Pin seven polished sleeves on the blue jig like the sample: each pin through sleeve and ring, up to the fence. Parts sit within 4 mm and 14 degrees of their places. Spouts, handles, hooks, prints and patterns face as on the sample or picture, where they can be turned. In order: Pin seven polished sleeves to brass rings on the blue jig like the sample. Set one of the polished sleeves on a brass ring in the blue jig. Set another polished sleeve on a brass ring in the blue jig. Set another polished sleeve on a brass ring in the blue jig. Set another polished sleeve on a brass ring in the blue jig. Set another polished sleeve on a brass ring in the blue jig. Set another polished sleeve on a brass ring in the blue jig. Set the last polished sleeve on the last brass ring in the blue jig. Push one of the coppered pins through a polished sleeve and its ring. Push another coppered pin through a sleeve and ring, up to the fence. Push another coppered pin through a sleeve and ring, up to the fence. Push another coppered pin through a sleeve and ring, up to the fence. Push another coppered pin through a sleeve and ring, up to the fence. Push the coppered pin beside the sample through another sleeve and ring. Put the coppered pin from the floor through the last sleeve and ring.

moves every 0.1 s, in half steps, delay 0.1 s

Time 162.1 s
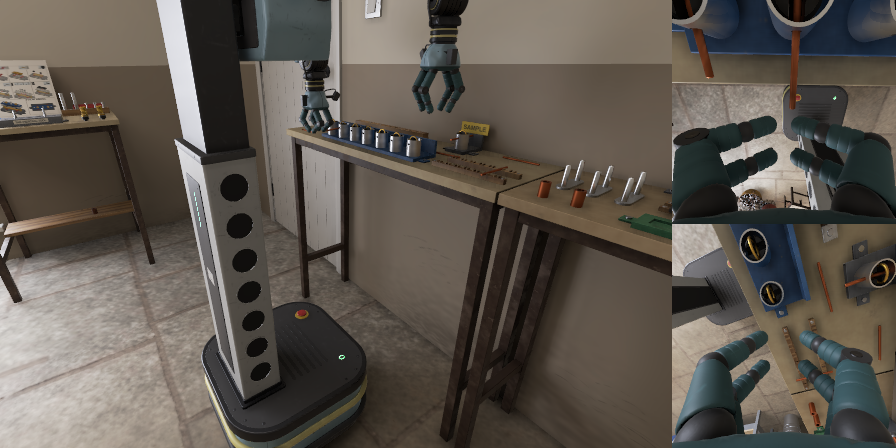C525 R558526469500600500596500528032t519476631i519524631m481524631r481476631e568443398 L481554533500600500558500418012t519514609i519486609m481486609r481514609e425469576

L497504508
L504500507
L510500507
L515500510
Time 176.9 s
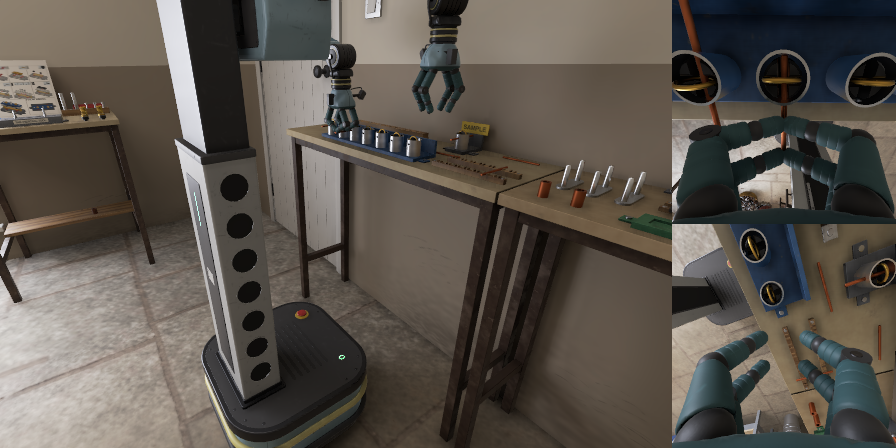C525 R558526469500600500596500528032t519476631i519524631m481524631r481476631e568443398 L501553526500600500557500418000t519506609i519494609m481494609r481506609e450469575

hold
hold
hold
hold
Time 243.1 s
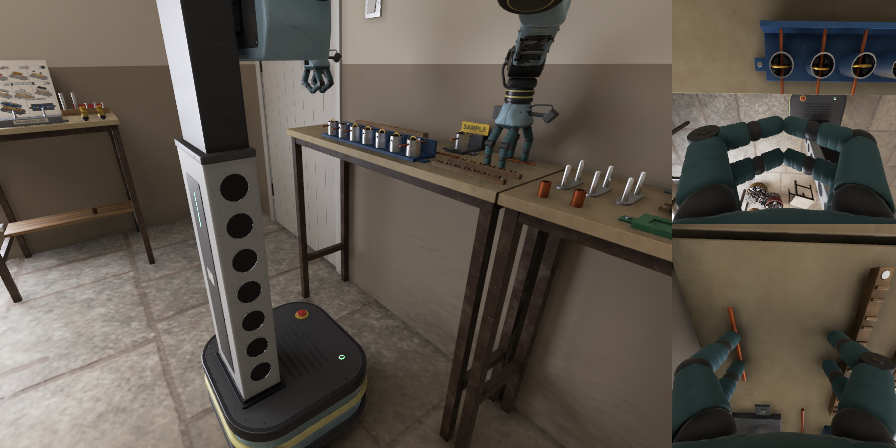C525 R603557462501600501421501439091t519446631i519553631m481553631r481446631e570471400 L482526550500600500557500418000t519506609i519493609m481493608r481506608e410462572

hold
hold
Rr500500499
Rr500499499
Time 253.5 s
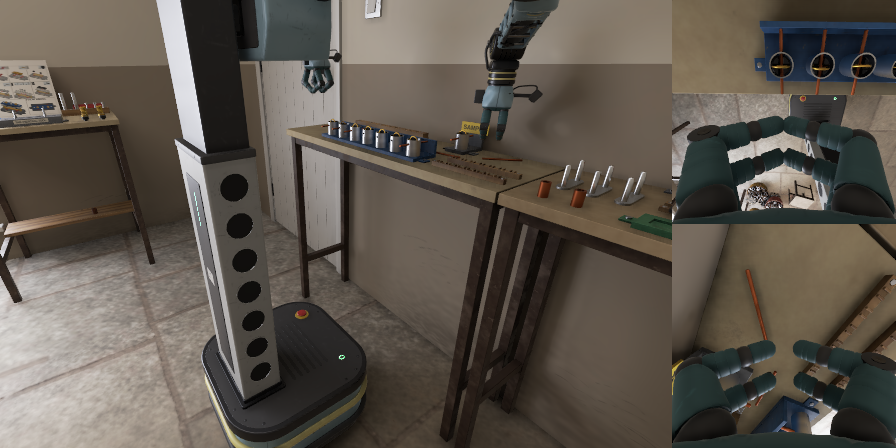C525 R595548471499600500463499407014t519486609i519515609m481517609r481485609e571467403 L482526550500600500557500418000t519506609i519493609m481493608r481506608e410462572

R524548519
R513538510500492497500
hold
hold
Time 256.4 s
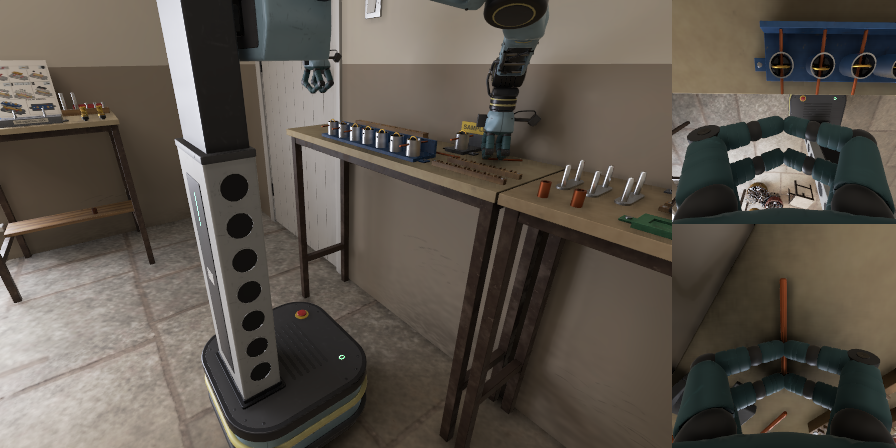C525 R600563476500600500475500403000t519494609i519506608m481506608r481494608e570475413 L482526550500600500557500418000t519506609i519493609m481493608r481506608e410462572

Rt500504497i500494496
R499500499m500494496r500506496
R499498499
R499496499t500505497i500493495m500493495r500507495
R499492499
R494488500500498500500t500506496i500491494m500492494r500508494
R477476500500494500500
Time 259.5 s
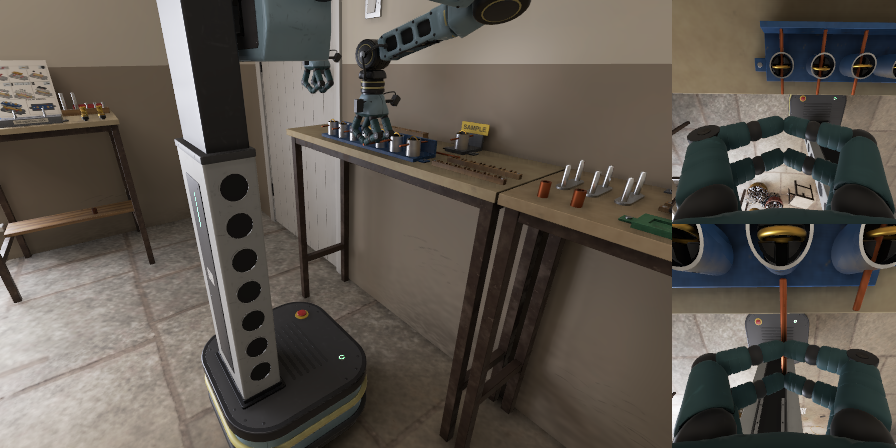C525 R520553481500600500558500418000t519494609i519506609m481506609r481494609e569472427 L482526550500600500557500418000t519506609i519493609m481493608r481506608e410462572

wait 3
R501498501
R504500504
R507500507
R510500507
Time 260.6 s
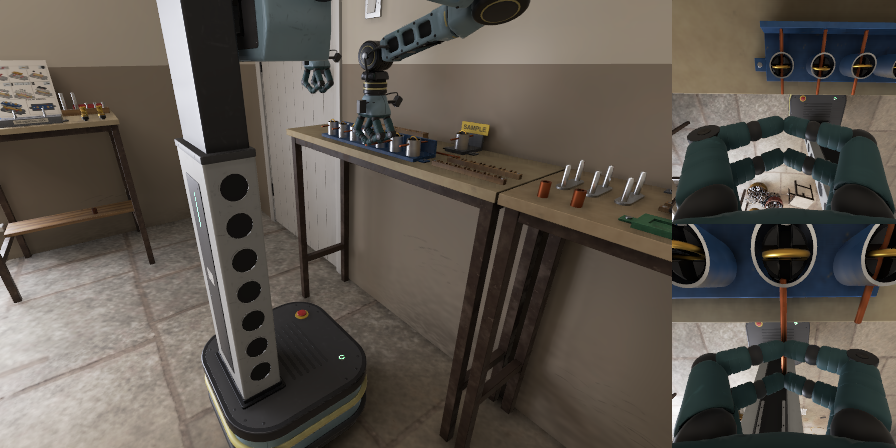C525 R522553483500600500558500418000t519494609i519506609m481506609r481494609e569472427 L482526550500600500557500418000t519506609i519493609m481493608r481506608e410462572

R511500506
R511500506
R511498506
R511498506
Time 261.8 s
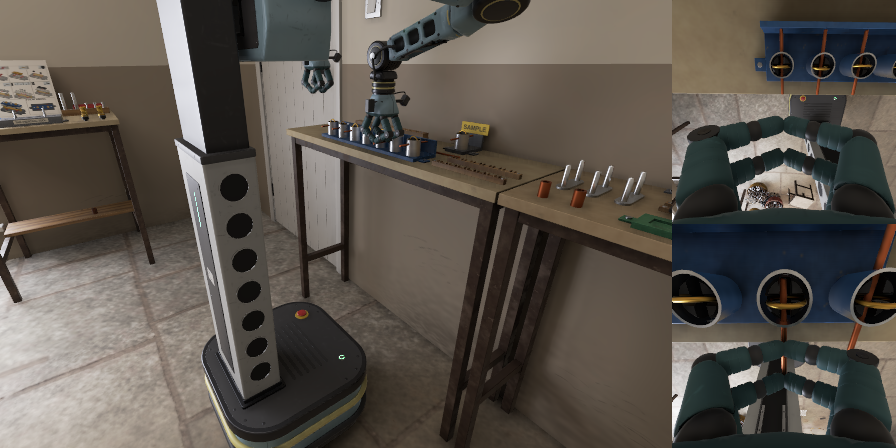C525 R528553486500600500557500418000t519494609i519506609m481506609r481494609e569472427 L482526550500600500557500418000t519506609i519493609m481493608r481506608e410462572

R511500506
R510500504
hold
hold
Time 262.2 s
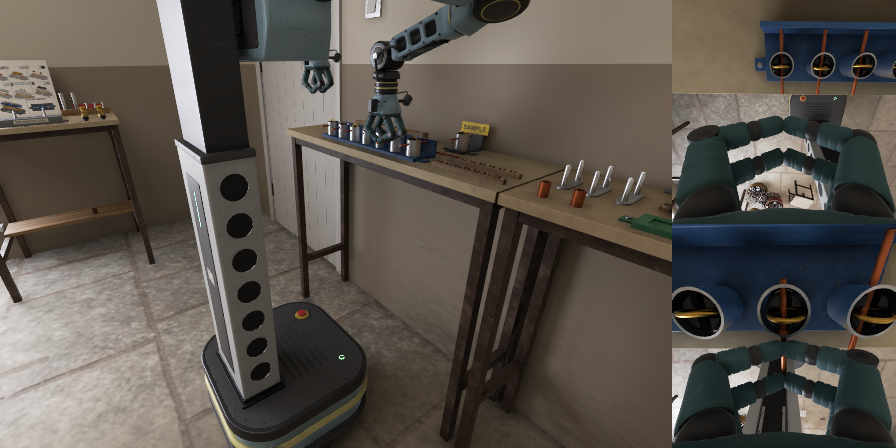C525 R530553488500600500558500418000t519494609i519506609m481506609r481494609e569472427 L482526550500600500557500418000t519506609i519493609m481493608r481506608e410462572

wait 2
Rt500505496i500493495m500493495r500507495
Rt500499500i500499500m500499500r500499500
Rt500498500i500502500m500502500r500498500
Rt500495500i500505500m500505500r500495500
Rt500493500i500508500m500508500r500493500
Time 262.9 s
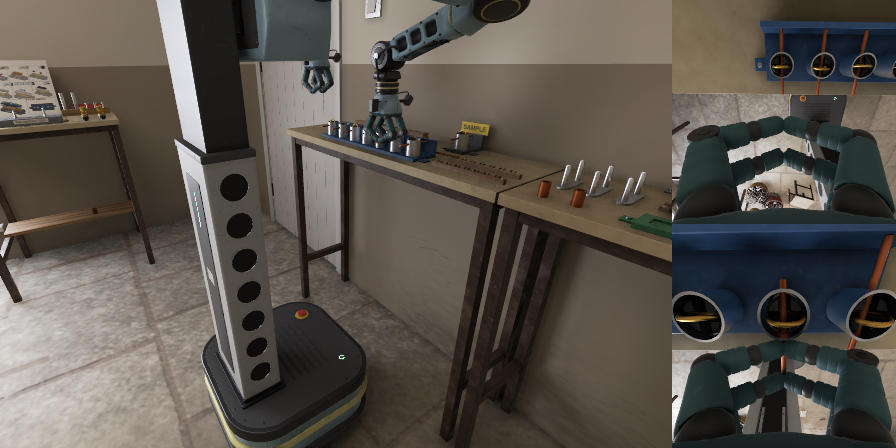C525 R530553488500600500558500418000t519493609i519506609m481506609r481493609e569472427 L482526550500600500557500418000t519506609i519493609m481493608r481506608e410462572

Rr500494500
hold
hold
R497498497
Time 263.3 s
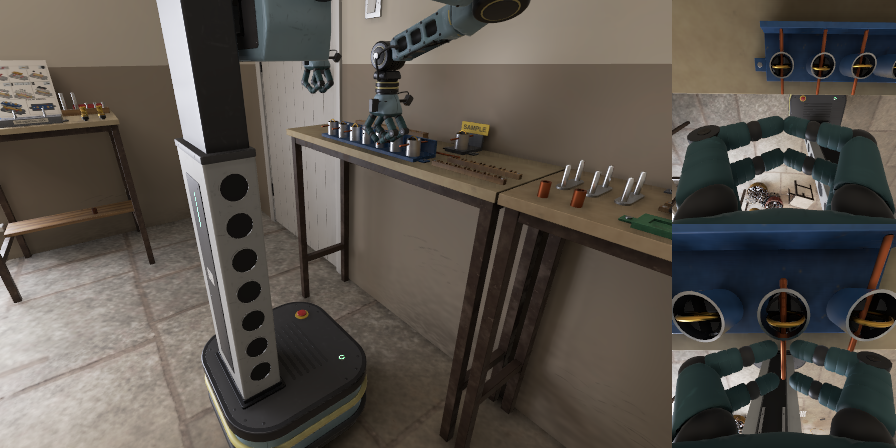C525 R530553488500600500558500418011t519487609i519514609m481514609r481487609e569471427 L482526550500600500557500418000t519506609i519493609m481493608r481506608e410462572

R496498496
R487498490
R478500483
R465500473e499498504
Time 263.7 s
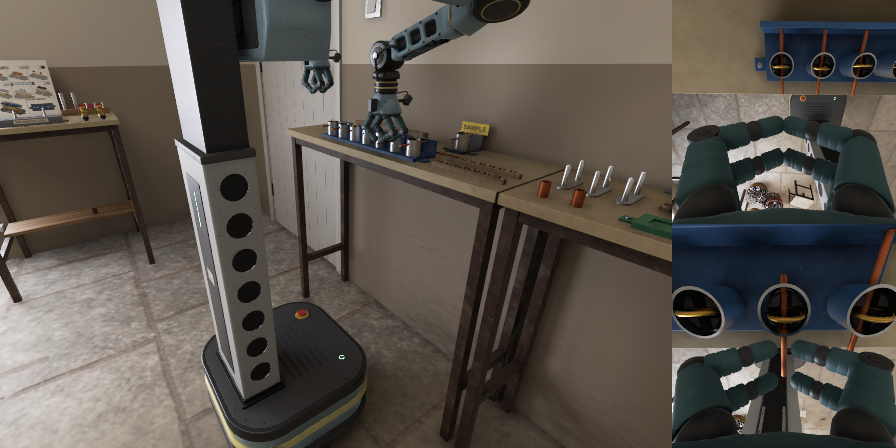C525 R530553488500600500557500418011t519486609i519514609m481514609r481486609e569471427 L482526550500600500557500418000t519506609i519493609m481493608r481506608e410462572

R454500464
R452500463
R455500466
R468502470
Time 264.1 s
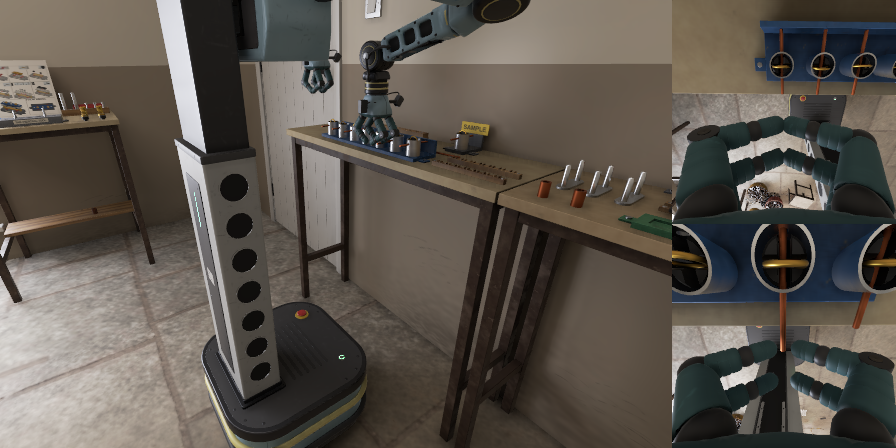C525 R522553482500600501557500418011t519486609i519514609m481514609r481486609e569471427 L482526550500600500557500418000t519506609i519493609m481493608r481506608e410462572

R483506472
R499508473
R507510476
R510508482
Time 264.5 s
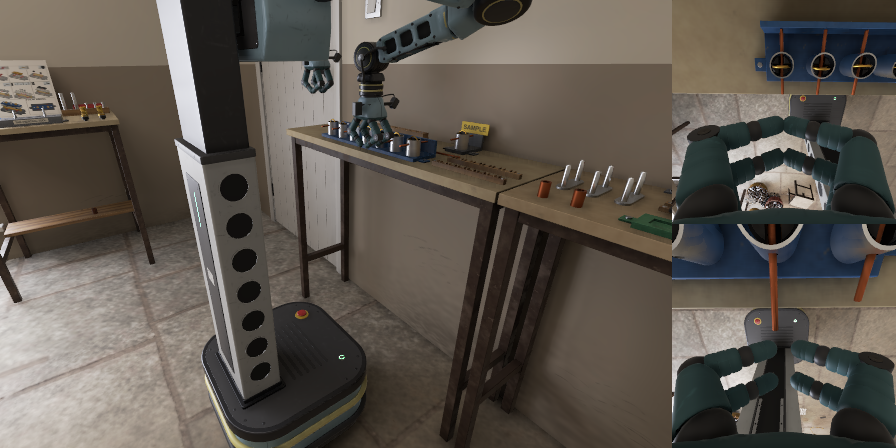C525 R520554478500600501558500418011t519486609i519514609m481514609r481486609e569472426 L482526550500600500557500418000t519506609i519493609m481493608r481506608e410462572

R509506489
R507502496
R510500501
R513500507
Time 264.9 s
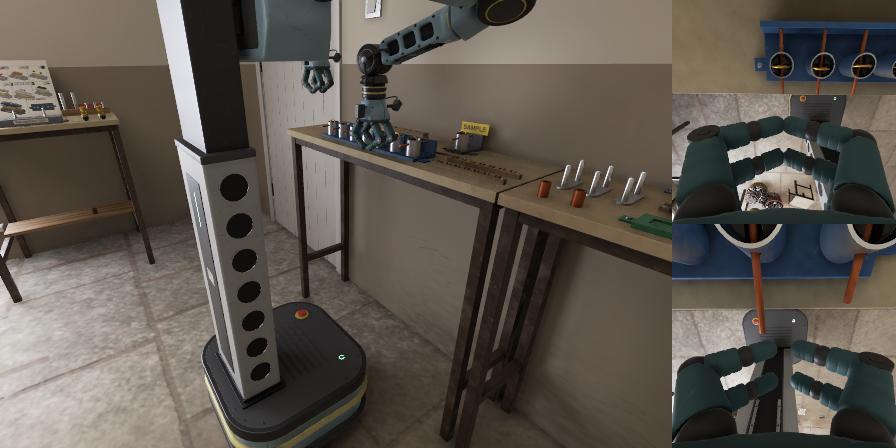C525 R521555477500600500558500418011t519486609i519514609m481514609r481486609e569473424 L482526550500600500557500418000t519506609i519493609m481493608r481506608e410462572

R518500510
R520500511
R520500511
R518498513
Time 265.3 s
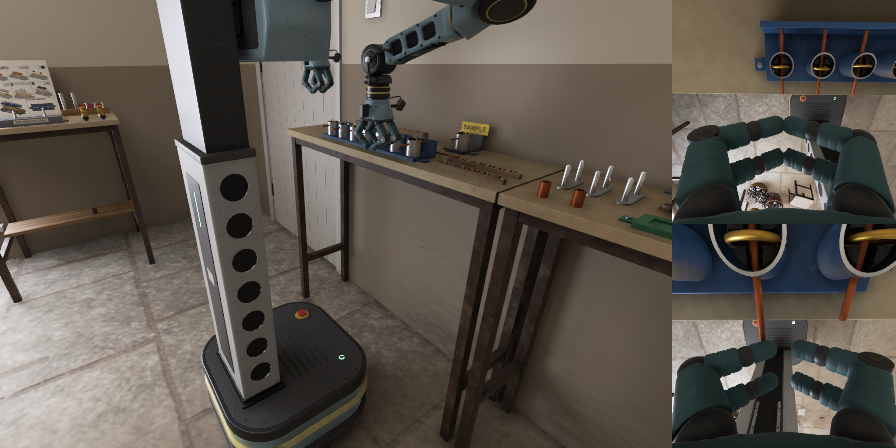C525 R524555478500600500558500418011t519486609i519514609m481514609r481486609e569472423 L482526550500600500557500418000t519506609i519493609m481493608r481506608e410462572

R515498510
R513498507
R510500504
hold
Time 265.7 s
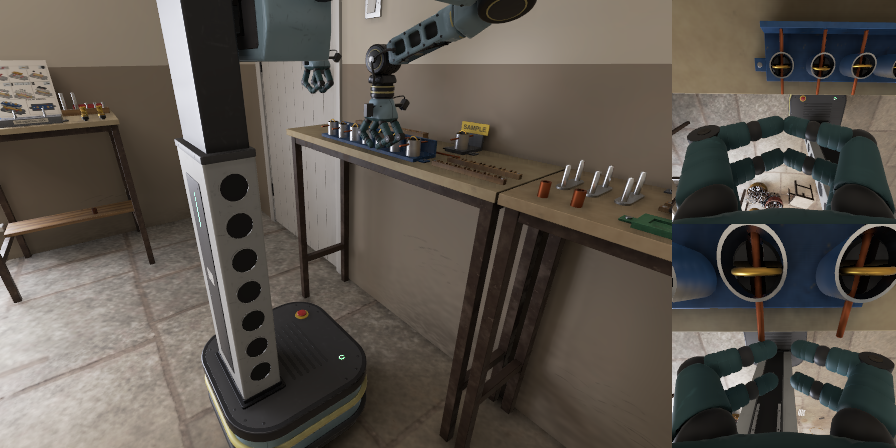C525 R526555480500600500558500418011t519486609i519514609m481514609r481486609e569472424 L482526550500600500557500418000t519506609i519493609m481493608r481506608e410462572

hold
hold
R499492499
R499482499500498500500
R501462499500496500500
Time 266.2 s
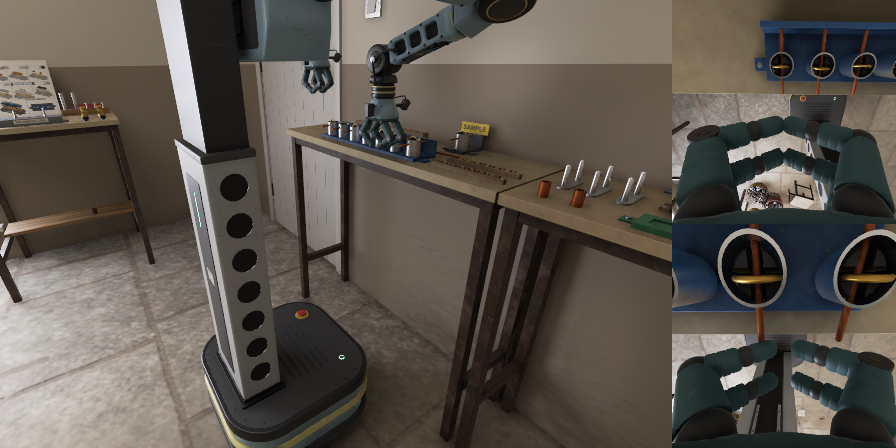C525 R527555481500600500558500418011t519486609i519514609m481514609r481486609e569472423 L482526550500600500557500418000t519506609i519493609m481493608r481506608e410462572

R509444497500492500500t500499500i500501500m500501500r500499500
R525438497500478500500
R545444498500462500500t500499500
R569464496500440500500r500499500
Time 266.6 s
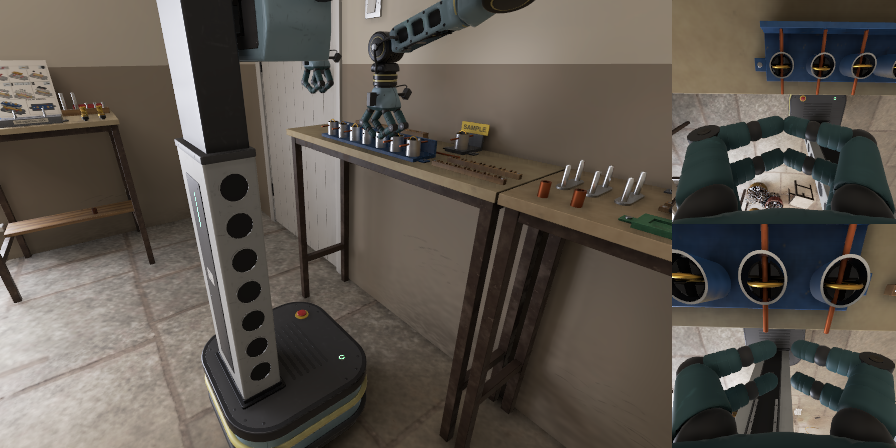C525 R529547481500600500562500421012t519486609i519515609m481515609r481486609e570467421 L482526550500600500557500418000t519506609i519493609m481493608r481506608e410462572

R589480496500426500500
R602492495500414500500e503478460
R606498494500410500500e500478466
R608498495501408499500e500484469
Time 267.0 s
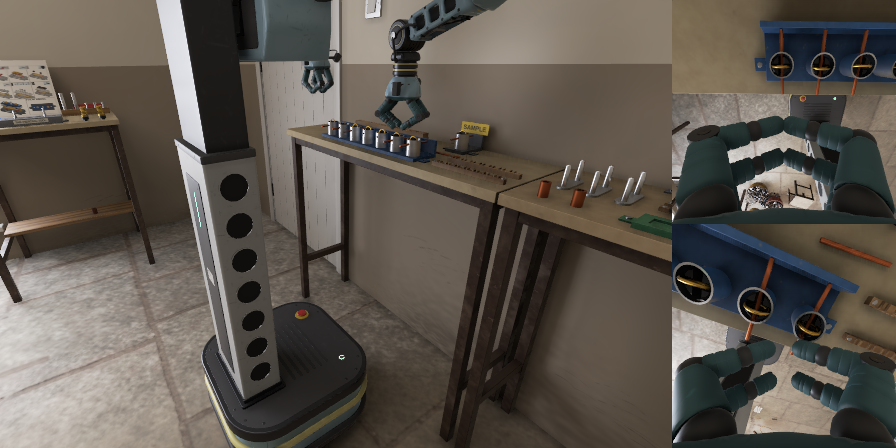C525 R542543480500600500587500450013t519485609i519515609m481515609r481485609e571463414 L482526550500600500557500418000t519506609i519493609m481493608r481506608e410462572

R608500495501408499500
R608502495501406499500
R608508495501406499500
R605526495501408499500
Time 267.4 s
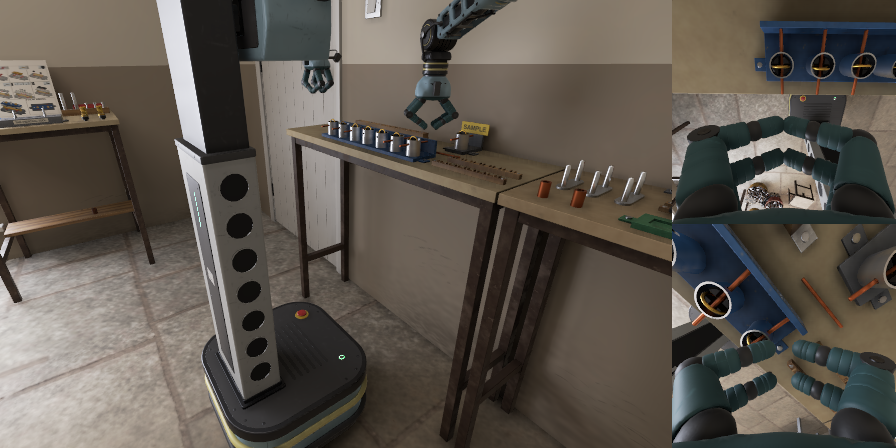C525 R560543480499600500600501501013t519485609i519515609m481515609r481485609e571461409 L482526550500600500557500418000t519506609i519493609m481493608r481506608e410462572

R599544495501414499500
R582560498500428497500
R561568496500446497500
R537556497500466497500
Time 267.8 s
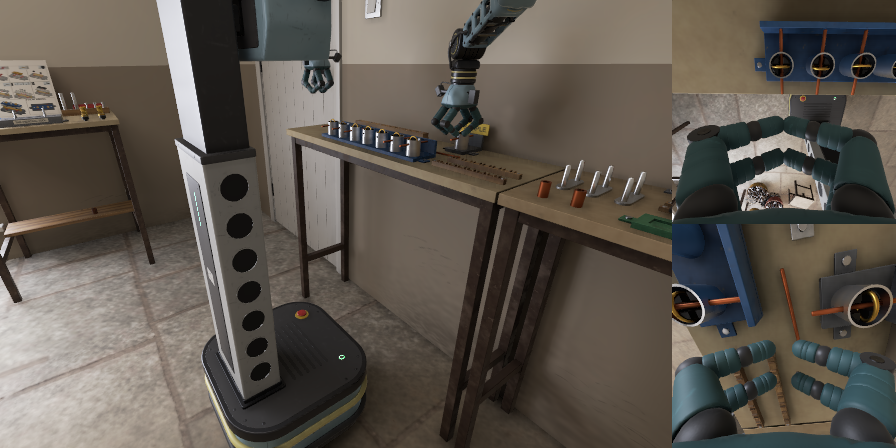C525 R577549480499600500588501548013t519485609i519515609m481515609r481485609e571464409 L482526550500600500557500418000t519506609i519493609m481493608r481506608e410462572

R517538497
R504518499
R499508499501498499500
hold
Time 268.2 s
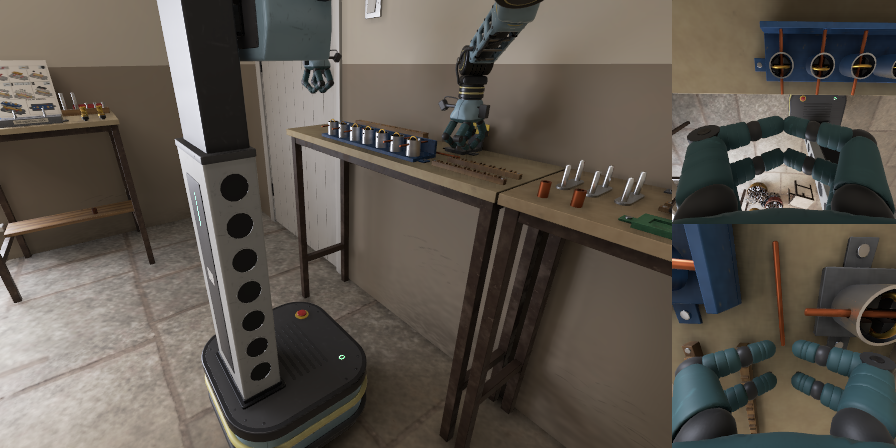C525 R582556480500600499580501561013t519485609i519515609m481515609r481485609e571468412 L482526550500600500557500418000t519506609i519493609m481493608r481506608e410462572

R499500499
hold
hold
R500506494500496500500
R501514493500492500500
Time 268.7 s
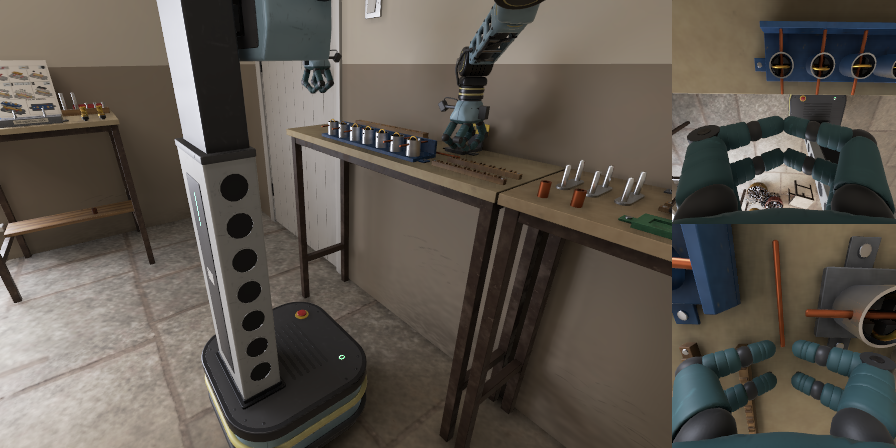C525 R582557480500600500579500561013t519485609i519515609m481515609r481485609e571468412 L482526550500600500557500418000t519506609i519493609m481493608r481506608e410462572

R501522493500492500500 Li500503498
R500524494500492500500
R500522497
R500518497 Li500502499
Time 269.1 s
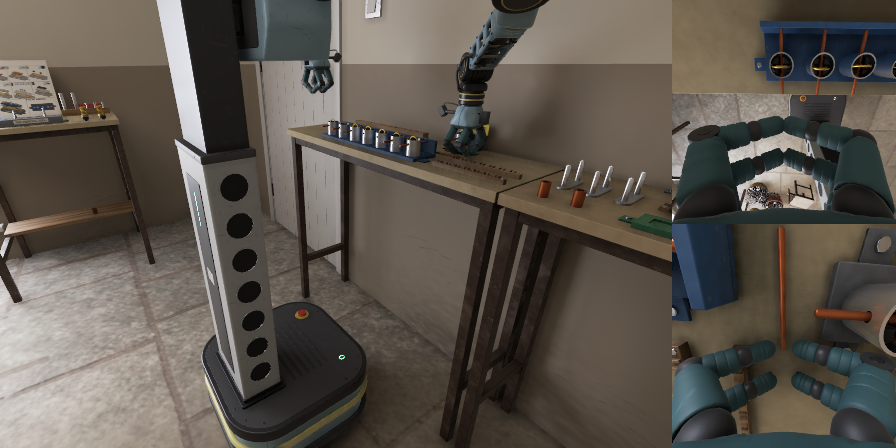C525 R582560479500600500577500564013t519485609i519515609m481515609r481485609e571469412 L482526550500600500557500418000t519506609i519493609m481493608r481506608e410462572

R499512499501500499500
R499508499
hold
hold
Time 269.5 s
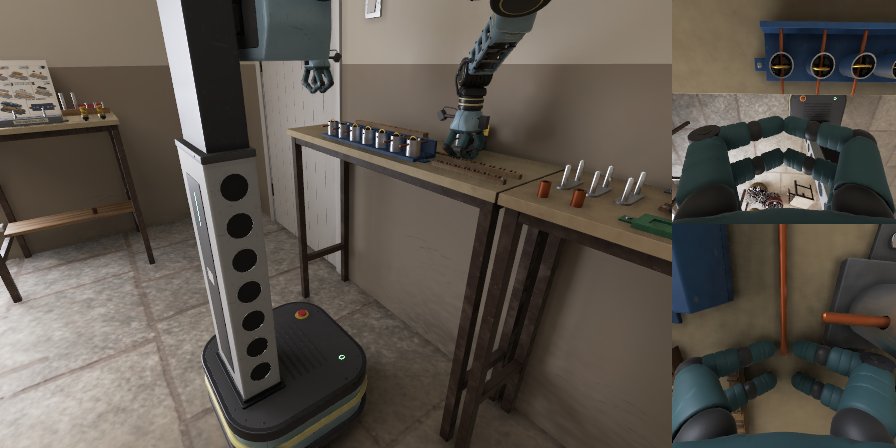C525 R582563479500600500576500565013t519485609i519515609m481515609r481485609e571471412 L482526550500600500557500418000t519506609i519493609m481493608r481506608e410462572

hold
Rt500505500i500495500m500495500r500505500
hold
Rt500505500i500495500m500495500r500505500
Rt500505500i500495500m500495500r500505500
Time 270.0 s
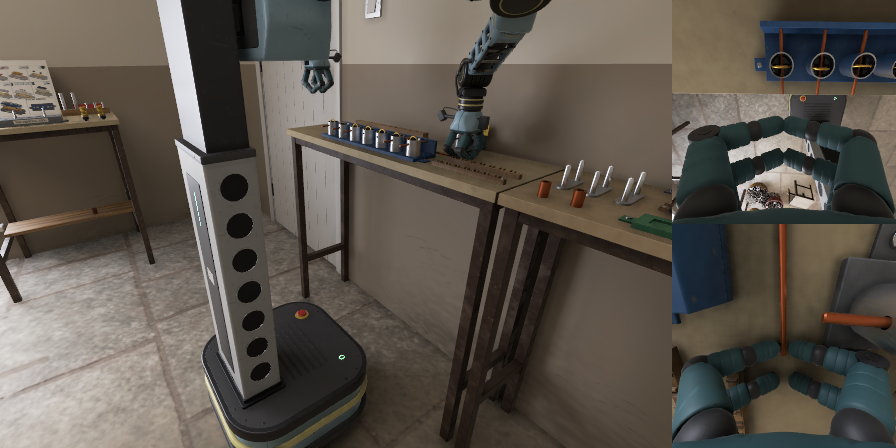C525 R582563479500600500576500565006t519489609i519511609m481511609r481489609e571471412 L482526550500600500557500418000t519506609i519493609m481493608r481506608e410462572

Rt500505500i500495500m500495500r500505500
Rt500505500i500495500m500495500r500505500
Rt500501499i500498498m500498498r500502498
Rt500501498i500497497m500498497r500502497
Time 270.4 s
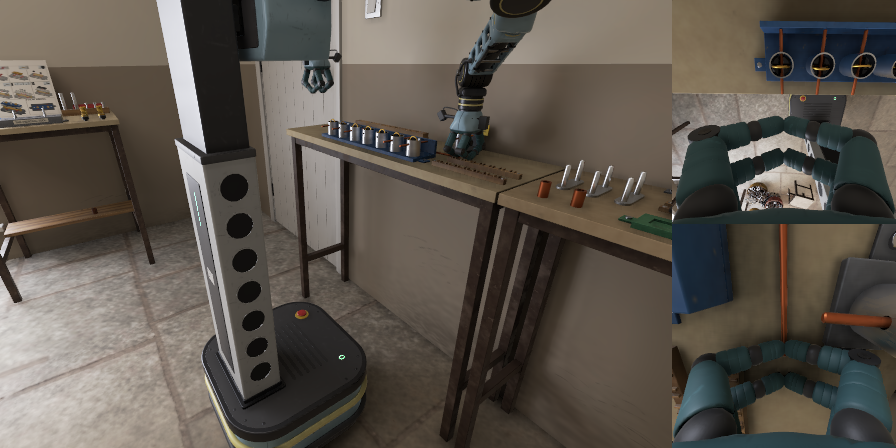C525 R582563479500600500576500565000t519494609i519507609m481507609r481493609e571471412 L482526550500600500557500418000t519506609i519493609m481493608r481506608e410462572

Rt500503498i500495497m500496497r500504497
hold
Rm500495498r500505498
Rt500504498i500495497m500495497
Ri500494496r500505496
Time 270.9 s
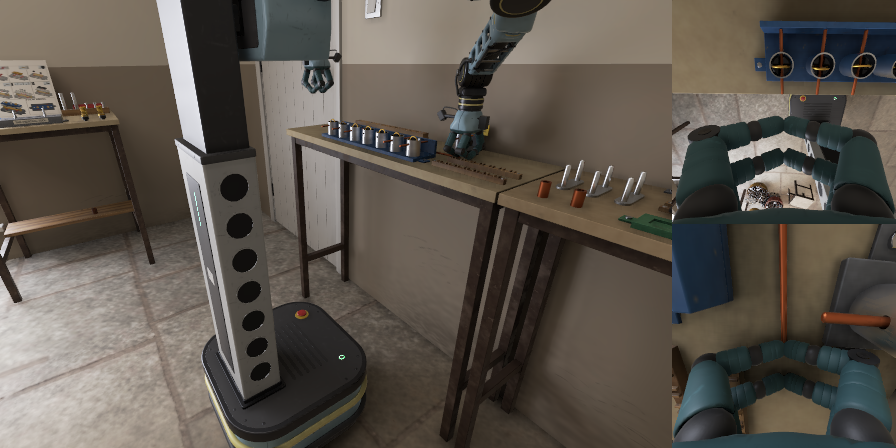C525 R582562479500600500576500565000t519494609i519507609m481506608r481494608e571471412 L482526550500600500557500418000t519506609i519493609m481493608r481506608e410462572

R499500499t500504497i500493496m500494496r500506496
hold
R499498499t500505496i500492495m500493495r500507495
R500494497
R500486492t500506495i500491493m500492494r500508494
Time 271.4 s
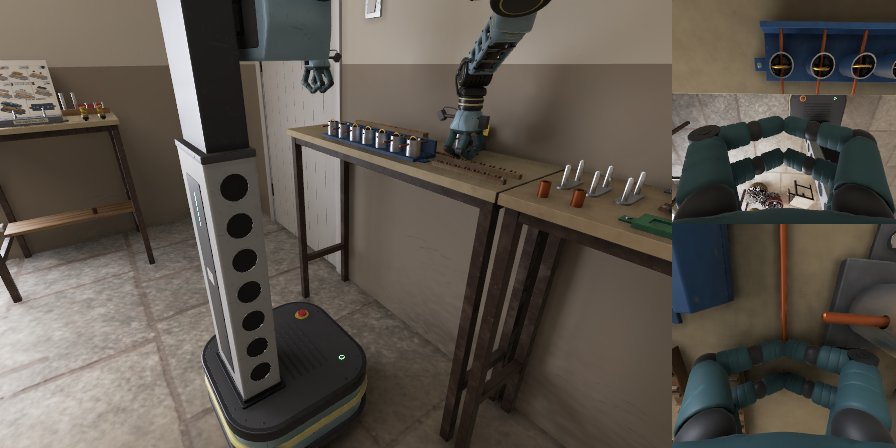C525 R582562479500600500576500565000t519494609i519506609m481506608r481494608e571471412 L482526550500600500557500418000t519506609i519493609m481493608r481506608e410462572

R504474482
R520464461t500507495i500490492m500491493r500509493e502478465 Li500501498
R539460442e500474452
R566470438t500507494i500489491m500490492r500510492
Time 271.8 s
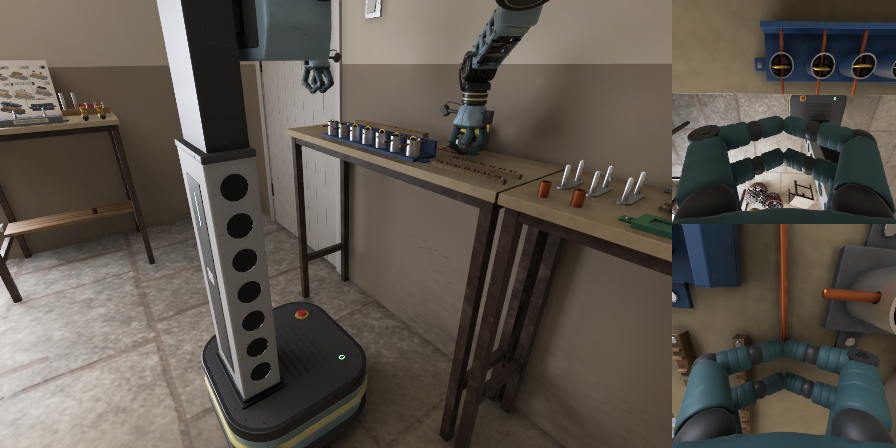C525 R584558475500600500576500565000t519494609i519506609m481505608r481495608e571469409 L482526550500600500557500418000t519506609i519493609m481493608r481506608e410462572

R581484445 Li500502499
R575494462t500508493i500488490m500489491r500511491
R554498478
Rt500509493i500487489m500488490r500512490
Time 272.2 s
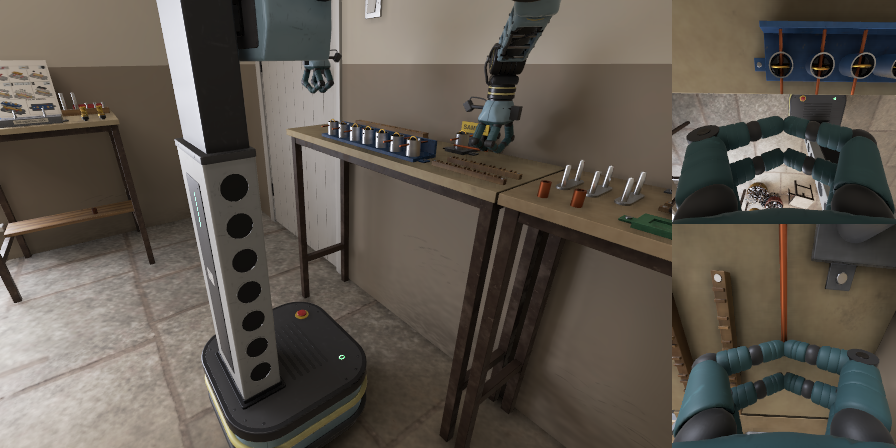C525 R596556467500600500576500565000t519494609i519506609m481505608r481495608e571466403 L483526550500600500557500418000t519506609i519493609m481493608r481506608e410462572

R511498497
R501498499
hold
hold
R499506499
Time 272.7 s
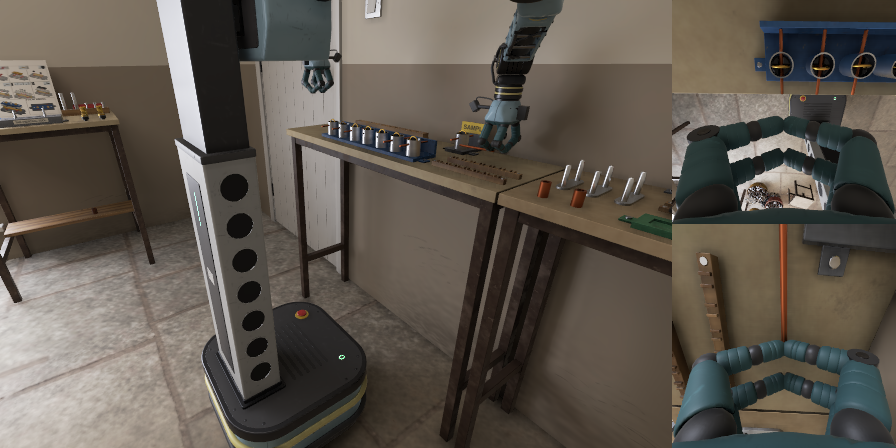C525 R598555466500600500576500565000t519494609i519506609m481505608r481495608e571467403 L482526550500600500557500418000t519506609i519493609m481493608r481506608e410462572

R499512499
R499518499
R499522499
R499522499
